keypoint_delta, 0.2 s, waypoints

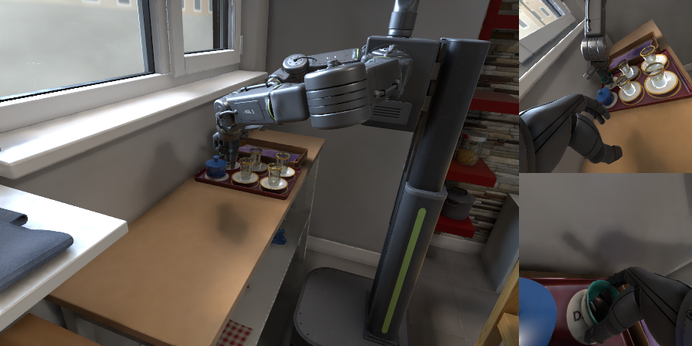R -94 469 1128, -6 100 5, -42 -7 90, 66, tips 11 -1 105, 19 82 106, 5 73 106, -9 36 47, -18 35 43. L -63 354 815, 0 100 1, 25 1 -97, 44, tips 12 -11 105, 20 -68 105, 6 -67 105, -9 -34 55, -18 -33 50. Base. Camera 514, 2 43 90, 100 -5 0

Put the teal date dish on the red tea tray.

R501500500494499512505501487t501508502i500496501m499492499r500499500l501499501 L500500500501500496499500504t500499500i500501500m500501500r500500499l500500500 B500500500
